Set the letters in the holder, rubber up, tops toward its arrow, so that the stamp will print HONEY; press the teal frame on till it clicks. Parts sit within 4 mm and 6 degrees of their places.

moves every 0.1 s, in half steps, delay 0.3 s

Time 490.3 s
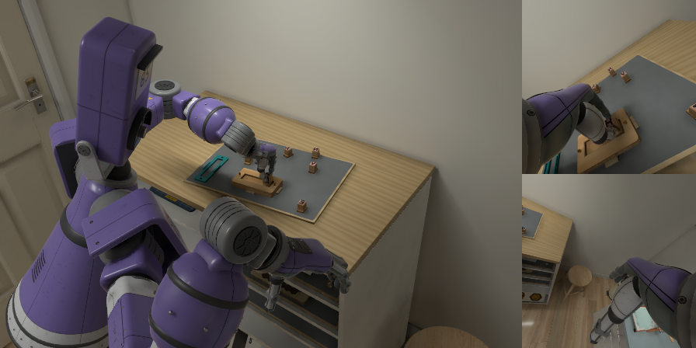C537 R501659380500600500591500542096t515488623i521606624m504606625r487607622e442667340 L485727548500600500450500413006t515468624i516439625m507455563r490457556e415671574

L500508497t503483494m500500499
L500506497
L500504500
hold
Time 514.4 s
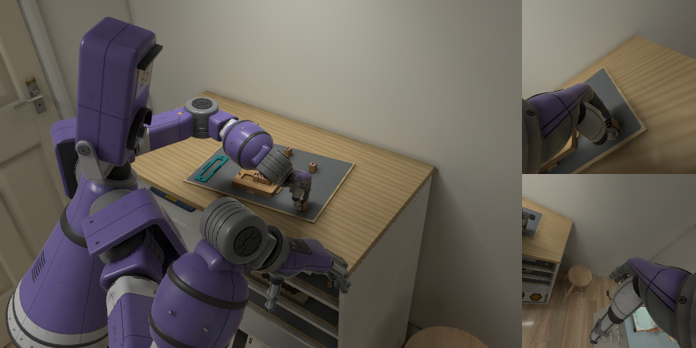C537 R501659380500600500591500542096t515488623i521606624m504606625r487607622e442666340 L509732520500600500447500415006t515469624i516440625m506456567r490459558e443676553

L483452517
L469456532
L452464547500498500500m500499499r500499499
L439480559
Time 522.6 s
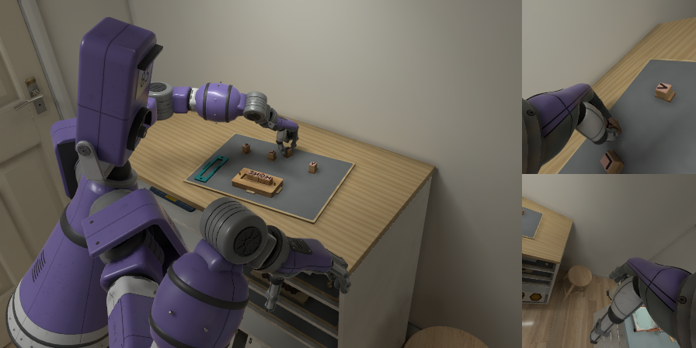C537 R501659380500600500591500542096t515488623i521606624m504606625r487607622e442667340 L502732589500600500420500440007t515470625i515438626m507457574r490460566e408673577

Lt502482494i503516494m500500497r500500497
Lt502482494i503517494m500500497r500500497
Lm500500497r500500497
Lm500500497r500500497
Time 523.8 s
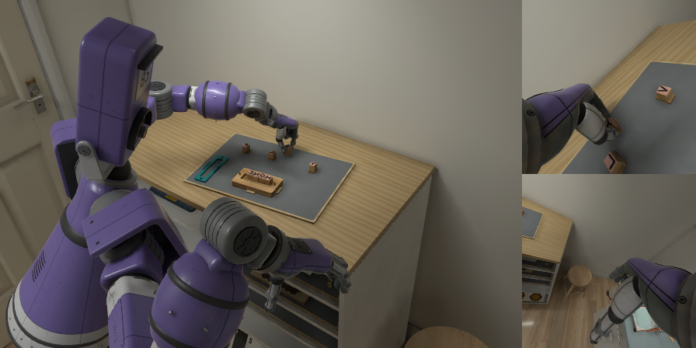C537 R501659380500600500591500542096t515488623i521606624m504606625r487607622e442667340 L502727589500600500418500443006t515469624i515439625m507457564r490458557e407672578

L480472482500556500500
L475486479498556501500
L472496478498556501500
L472500476498556501500
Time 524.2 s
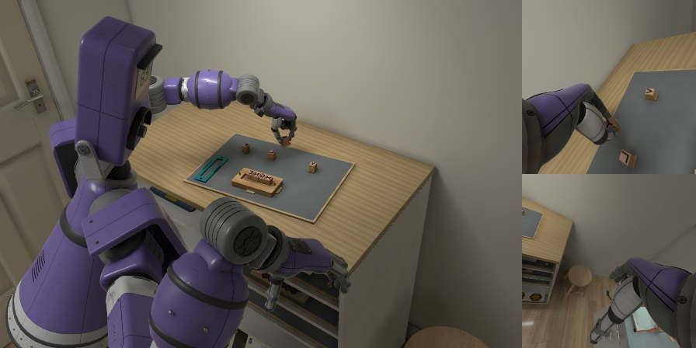C537 R501659380500600500591500542096t515488623i521606624m504606625r487607622e442666340 L499719586500600500403500475007t515469624i515439625m507455563r490457556e401669579

L472500476498556501500
L470502475500556500500
L470502475500556500500
L472500476498554501500e502502499
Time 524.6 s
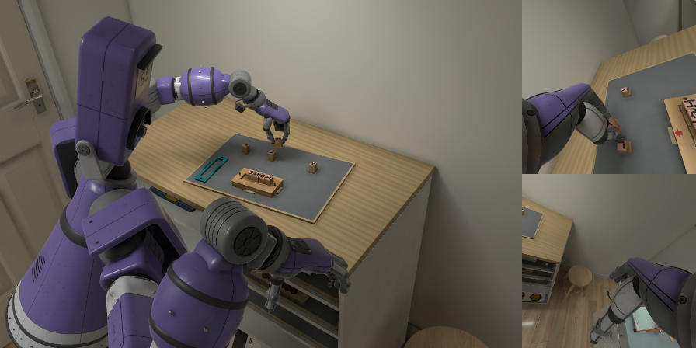C537 R501659380500600500591500542096t515488623i521606624m504606625r487607622e442666340 L494718581500600500401500517007t515469624i515439625m507455563r490457555e397670580

L471500474498556501500e509502499
L471500474498556501500e510504497
L471502474501556502500e513502498
L471502477501556502500
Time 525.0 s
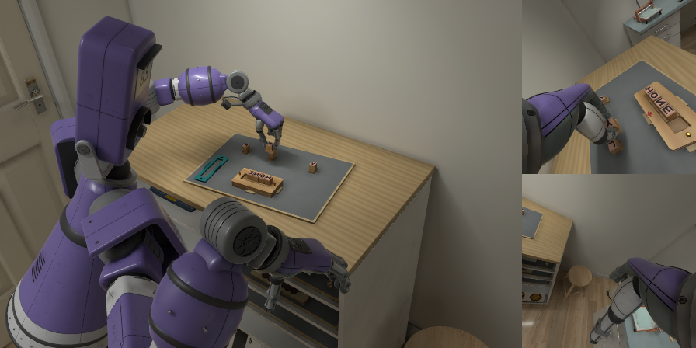C537 R501659380500600500591500542096t515488623i521606624m504606625r487607622e442666340 L487718575500600500417500556007t515469624i515439625m507455563r490457555e396672580

L472500476498556501500
L472500476498556501500
L471502474501556502500
L471500474501556502500
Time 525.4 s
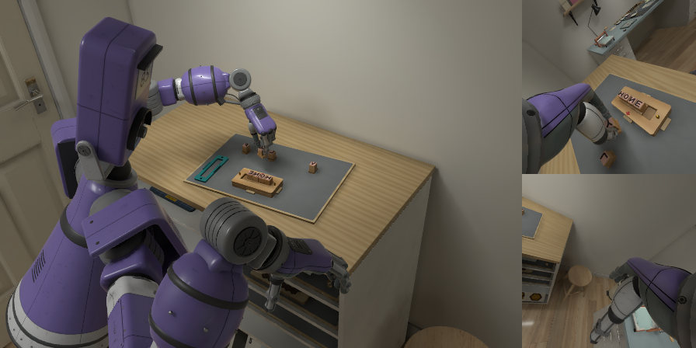C537 R501659380500600500591500542096t515488623i521606624m504606625r487607622e442667340 L481718570500600500447500585007t515469624i515439625m507455563r490457555e399672580

L472500476501554502500
L474500477498554501500e523496494
L472502476498556501500e523496494
L474504477501554502500e523498494
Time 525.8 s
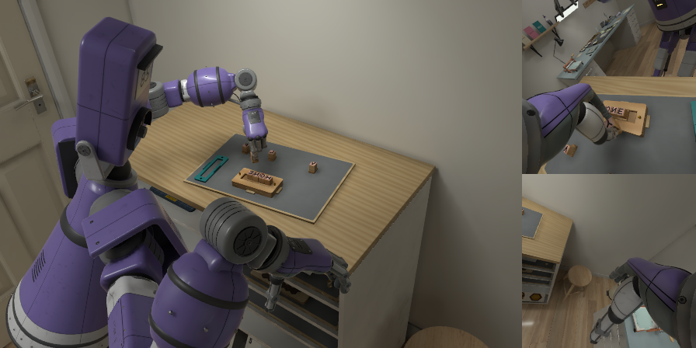C537 R501659380500600500591500542096t515488623i521606624m504606625r487607622e442667340 L474718564500600501487499599007t515469624i515439625m507455563r490457555e403674579

L479508481501554502500
L485506486500554500500
L489506491500542500500
L494506495501526502500
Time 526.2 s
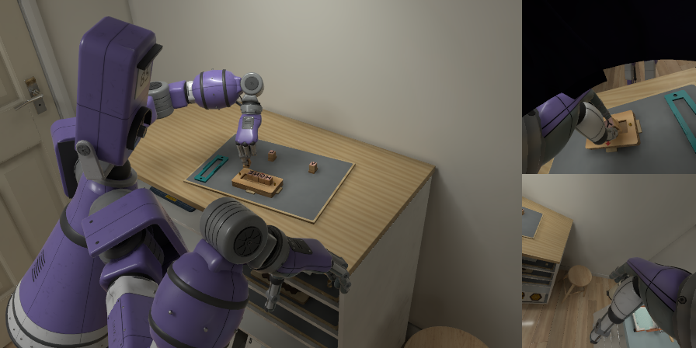C537 R501659380500600500591500542096t515488623i521606624m504606625r487607622e442666340 L469719559500600501529499596007t515469624i515439625m507455563r490457555e408673577

L498504497501514502500
L499502498
hold
hold
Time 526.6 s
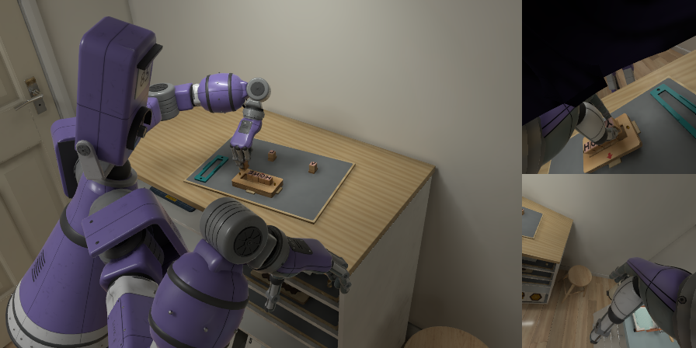C537 R501659380500600500591500542096t515488623i521606624m504606625r487607622e442666340 L467720558500600501550499586007t515469624i515439625m507455563r490457555e411674576

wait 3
L500510500498500501500
L503520500
L504524499498500501500
L503524500
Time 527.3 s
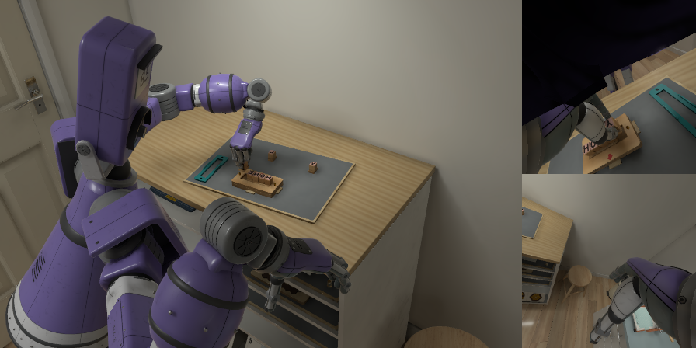C537 R501659380500600500591500542096t515488623i521606624m504606625r487607622e442666340 L467721558500600501551499586007t515469624i515439625m507455563r490457555e412674576

L500518500
L502514499
L502512499
L500512500
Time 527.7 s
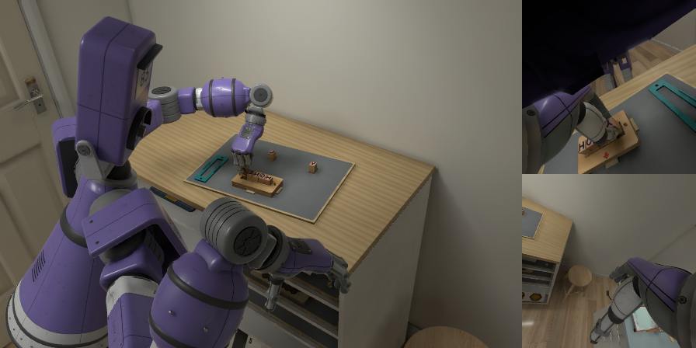C537 R501659380500600500591500542096t515488623i521606624m504606625r487607622e442666340 L468726558499600500551501586007t515469624i515439625m507455563r490457555e412677575

L500510500
L500508500
L500506500
hold
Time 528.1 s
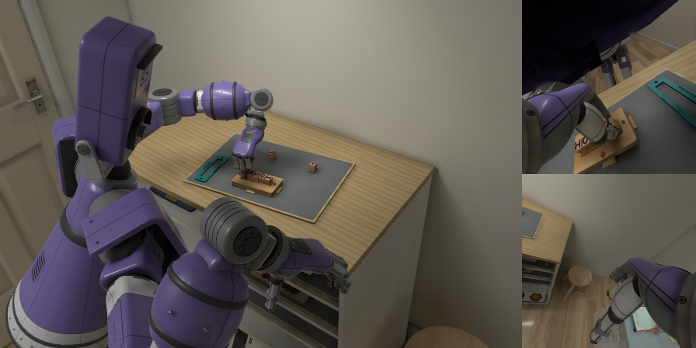C537 R501659380500600500591500542096t515488623i521606624m504606625r487607622e442666340 L468728558499600500551501586007t515469624i515439625m507455563r490457555e413678575

hold
hold
Lt501491498i501509498
Lt499500500i500501500
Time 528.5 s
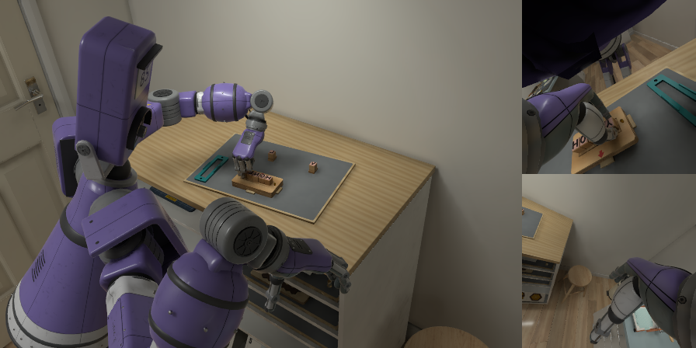C537 R501659380500600500591500542096t515488623i521606624m504606625r487607622e442666340 L468729558499600500551501586007t515469624i515439626m507455563r490457555e413678575

Lt500501500i500499500
Lt500501500i500499500
Lt501502500i500498500
Lt500502500i499498500
Lt500505499i500494499m500502503r500502504
Lt500503500m500501504r500501505
Li500497500m499501507r500501506
Lm499500506r500501506
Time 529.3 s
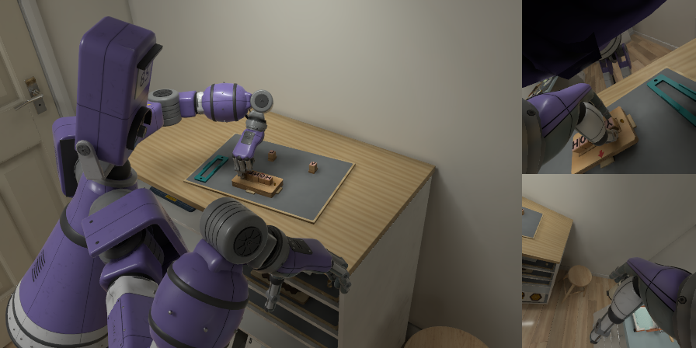C537 R501659380500600500591500542096t515488623i521606624m504606625r487607622e442666340 L468729558499600500551501586013t515473624i515435626m507455563r490458556e413678575

L500488500m500500506r500501505e501488502
L500468500m500501503
L500458500m500500502
L502460499m500500502r500500501
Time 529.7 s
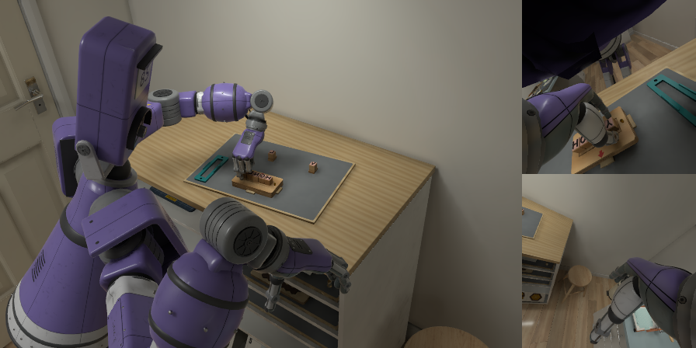C537 R501659380500600500591500542096t515488623i521606624m504606625r487607622e442666340 L468728558499600500551501586016t515475624i515431626m506456571r490459564e413677575

L500474500
hold
hold
hold
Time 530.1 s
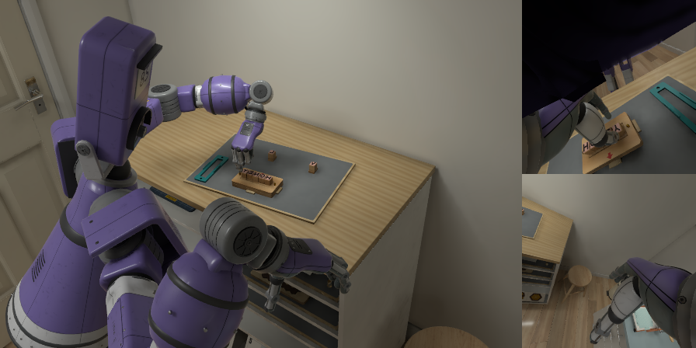C537 R501659380500600500591500542096t515488623i521606624m504606625r487607622e442666340 L468721558499600500551501586016t515475624i515431626m507457574r490459566e413674575

Lt500501500i500498500m500500501
Lt500508502i501489502m499499512
Lt500522501i501477501m498487533
Lt500531499i504471499m497459546
Lt500528497i507476497m500441535
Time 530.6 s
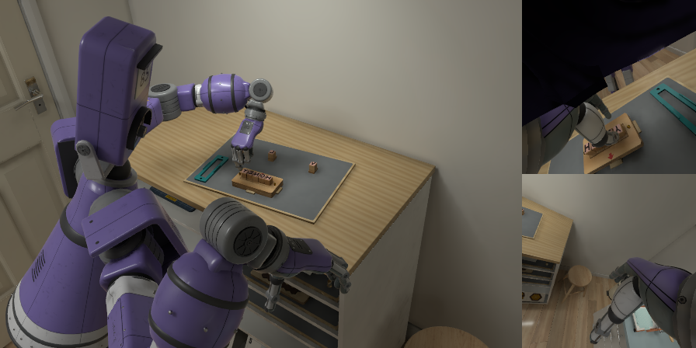C537 R501659380500600500591500542096t515488623i521606624m504606625r487607622e442666340 L468720558499600500551501586020t515477625i515427627m506457578r490459566e413674575

Li507486497m502457515
Lm502475501
hold
hold
